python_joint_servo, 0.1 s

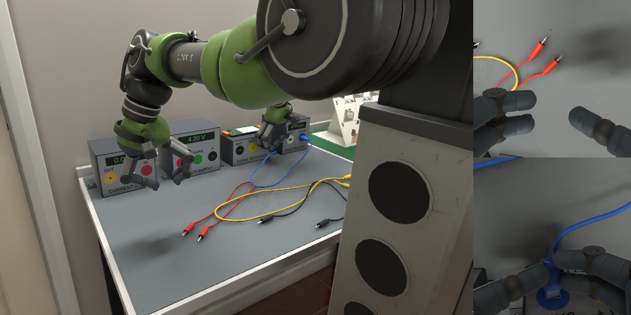R joints -12 -1 85 -32 -84 -81, 457 -177 45, 4 15 -99, -15 98 15, 6, tips 0 -11 128, 12 10 130, -12 14 131. L joints 5 -34 122 -20 -76 -106, 258 228 113, 0 -32 -95, 27 91 -31, 26, tips 0 22 129, 12 -21 131, -12 -21 131. Torso joints 825. Base. Camera -267 402 392, 78 -49 -38, -53 -85 1
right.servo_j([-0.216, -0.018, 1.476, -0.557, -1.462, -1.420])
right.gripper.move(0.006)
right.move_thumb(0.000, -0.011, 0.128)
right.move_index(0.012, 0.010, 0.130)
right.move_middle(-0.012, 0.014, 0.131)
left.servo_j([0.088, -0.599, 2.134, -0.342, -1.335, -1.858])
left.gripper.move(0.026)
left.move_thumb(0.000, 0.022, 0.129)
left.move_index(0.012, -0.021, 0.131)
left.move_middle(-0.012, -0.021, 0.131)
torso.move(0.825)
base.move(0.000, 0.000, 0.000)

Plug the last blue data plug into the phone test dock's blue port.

right.servo_j([-0.171, -0.031, 1.501, -0.485, -1.429, -1.462])
right.gripper.move(0.000)
right.move_thumb(0.000, -0.006, 0.125)
right.move_index(0.012, 0.007, 0.128)
right.move_middle(-0.012, 0.007, 0.128)
left.servo_j([0.088, -0.598, 2.134, -0.342, -1.336, -1.858])
left.gripper.move(0.027)
left.move_thumb(0.000, 0.023, 0.130)
